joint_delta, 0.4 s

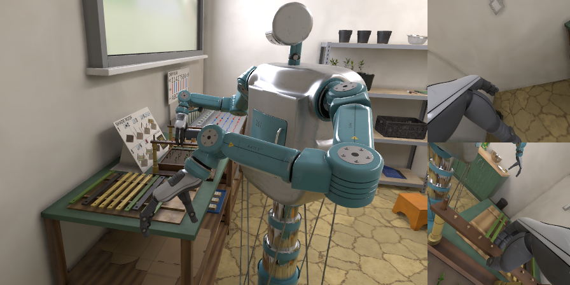R joints -33 51 49 96 95 -90 -77, 242 -531 991, -1 -2 -100, 56 82 -2, 30, tips 15 24 125, 21 69 126, 4 69 126. L joints 70 49 -74 111 43 -75 63, 515 211 1052, 0 0 -100, -100 0 0, 96, tips 15 12 123, 21 -106 124, 4 -106 125. Torso joints 416. Base. Camera 677 797 1456, -39 -86 -32, -91 41 3

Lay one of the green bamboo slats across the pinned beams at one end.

R494508529516511479522498t500500500i500498500m500499500 B500500500
